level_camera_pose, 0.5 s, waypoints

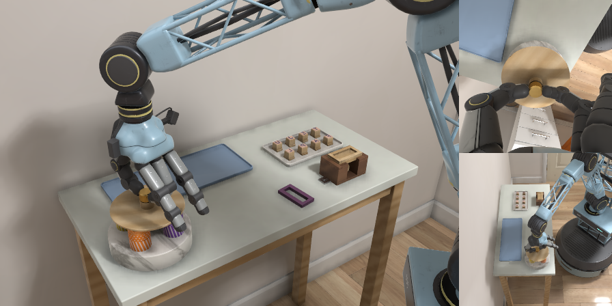R -169 557 759, 0 100 0, 77 0 -63, 20, tips 0 -23 157, 30 122 159, 0 21 159, -30 122 159. Camera 676, 0 52 86, 100 1 0
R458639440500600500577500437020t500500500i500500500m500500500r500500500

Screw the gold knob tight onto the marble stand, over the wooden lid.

R458639440500600500501500400004t500514494i500485510m500477488r500485510
